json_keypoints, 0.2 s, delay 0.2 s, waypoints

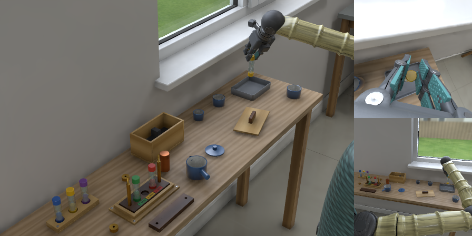R 736 -746 169, 48 -38 -79, -62 -78 0, 22. Camera 11 980 1001, 45 -72 -52, -85 -53 -1
{"arm": {"points": [678.3, -700.7, 264.1, 749.4, -729.8, 169.5, 723.3, -762.7, 169.4]}}

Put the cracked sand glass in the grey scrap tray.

{"arm": {"points": [677.5, -701.2, 256.7, 748.1, -730.7, 162.2, 723.6, -761.9, 162.0]}}
